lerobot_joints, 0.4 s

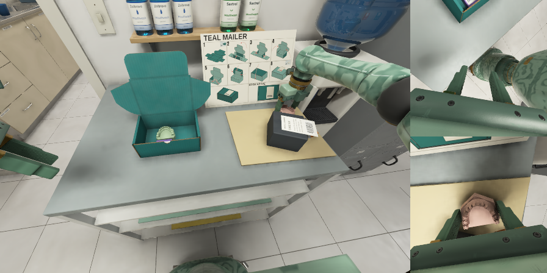R joints 102 40 -102 46 127 -96 27, 643 -426 35, -1 0 -100, 12 -99 0, 69. L joints 105 84 -74 130 149 -101 30, 378 274 197, 1 -43 -90, -77 -58 26, 44. Torso joints 225. Base. Head -8 50. Camera 194 -11 454, 64 -9 -77, -14 -99 0
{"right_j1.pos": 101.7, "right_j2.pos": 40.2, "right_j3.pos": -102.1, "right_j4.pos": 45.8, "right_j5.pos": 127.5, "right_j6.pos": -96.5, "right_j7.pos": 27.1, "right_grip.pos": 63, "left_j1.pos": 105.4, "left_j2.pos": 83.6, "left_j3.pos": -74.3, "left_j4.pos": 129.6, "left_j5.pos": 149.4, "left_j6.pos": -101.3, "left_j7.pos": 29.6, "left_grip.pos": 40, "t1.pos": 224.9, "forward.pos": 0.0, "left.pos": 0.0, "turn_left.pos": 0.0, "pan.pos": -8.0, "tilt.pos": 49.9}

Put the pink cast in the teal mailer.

{"right_j1.pos": 108.2, "right_j2.pos": 40.0, "right_j3.pos": -100.4, "right_j4.pos": 45.3, "right_j5.pos": 131.7, "right_j6.pos": -106.9, "right_j7.pos": 31.4, "right_grip.pos": 58, "left_j1.pos": 105.4, "left_j2.pos": 83.6, "left_j3.pos": -74.3, "left_j4.pos": 129.6, "left_j5.pos": 149.4, "left_j6.pos": -101.3, "left_j7.pos": 29.6, "left_grip.pos": 40, "t1.pos": 225.1, "forward.pos": 0.0, "left.pos": 0.0, "turn_left.pos": 0.0, "pan.pos": -7.9, "tilt.pos": 49.9}
